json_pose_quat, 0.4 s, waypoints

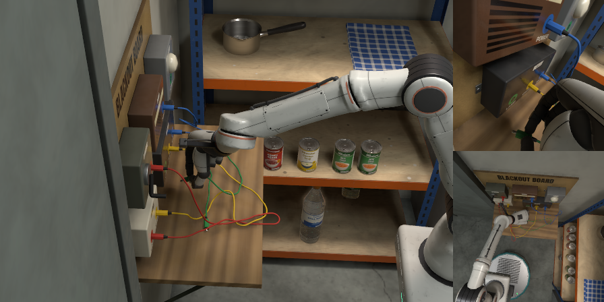R 732 -117 81, 24 12 -96, 36 -93 -3, 0, tips 24 51 155, 26 79 157, 9 64 89, -15 61 80, -31 59 72. Base. Camera 492 1005 1160, 10 -75 -65, -99 -14 1
{"arm": {"position": [0.732, -0.117, 0.081], "rotation": [0.037, -0.974, -0.181, -0.128], "gripper": 0.000, "thumb": [0.024, 0.051, 0.155], "index": [0.026, 0.079, 0.157], "middle": [0.009, 0.064, 0.089], "ring": [-0.015, 0.061, 0.080], "little": [-0.031, 0.059, 0.072]}, "base": [0.000, 0.000, 0.000]}

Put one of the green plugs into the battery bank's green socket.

{"arm": {"position": [0.748, -0.151, 0.073], "rotation": [-0.035, -0.977, -0.097, -0.188], "thumb": [0.025, 0.058, 0.152], "index": [0.027, 0.072, 0.154], "ring": [-0.015, 0.061, 0.079], "little": [-0.030, 0.059, 0.072]}}
